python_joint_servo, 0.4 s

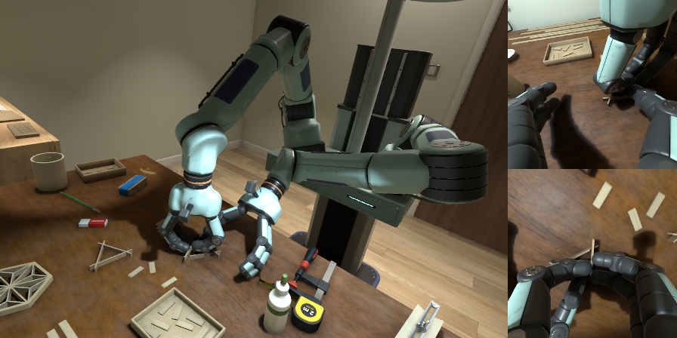R joints -33 62 -35 79 -4 58 51, 683 -91 13, 2 -3 -100, 49 -87 4, 0, tips 0 -12 158, 15 8 160, -15 8 159. L joints 15 77 52 122 67 -108 54, 646 -13 31, 82 1 -57, -3 -100 -6, 121, tips 0 73 176, 15 -71 178, -15 -71 178. Torso joints 406. Camera 1031 317 472, -74 -54 -41, -63 77 12
right.servo_j([-0.570, 1.077, -0.605, 1.374, -0.075, 1.005, 0.884])
right.gripper.move(0.000)
right.move_thumb(0.000, -0.012, 0.158)
right.move_index(0.015, 0.008, 0.160)
right.move_middle(-0.015, 0.008, 0.159)
left.servo_j([0.264, 1.346, 0.903, 2.122, 1.177, -1.887, 0.937])
left.gripper.move(0.121)
left.move_thumb(0.000, 0.073, 0.176)
left.move_index(0.015, -0.071, 0.178)
left.move_middle(-0.015, -0.071, 0.178)
torso.move(0.406)

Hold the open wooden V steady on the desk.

right.servo_j([-0.572, 1.079, -0.604, 1.375, -0.074, 1.004, 0.886])
right.move_thumb(0.000, -0.004, 0.154)
right.move_index(0.015, 0.003, 0.156)
right.move_middle(-0.015, 0.003, 0.156)
left.servo_j([0.258, 1.347, 0.896, 2.118, 1.188, -1.888, 0.922])
left.move_thumb(0.000, 0.073, 0.177)
